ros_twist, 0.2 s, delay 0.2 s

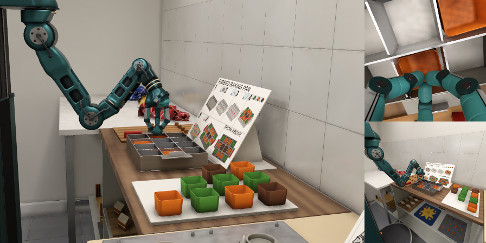R 499 -5 76, 0 0 -100, -84 54 0, 3, tips 0 -10 152, 8 5 153, -9 5 152. Base. Camera 498 -1560 424, 6 98 -20, 100 -6 2

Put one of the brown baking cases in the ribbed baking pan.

twist: {linear: {x: -0.002, y: 0.004, z: -0.036}, angular: {x: 0.00, y: 0.00, z: 0.00}}
gripper: {position: 0.003}
thumb: {thumb_x: 0.000, thumb_y: 0.000, thumb_z: 0.000}
index: {index_x: 0.000, index_y: 0.000, index_z: 0.000}
middle: {middle_x: 0.000, middle_y: 0.000, middle_z: 0.000}
cmd_vel: {linear: {x: 0.000, y: 0.000}, angular: {z: 0.00}}
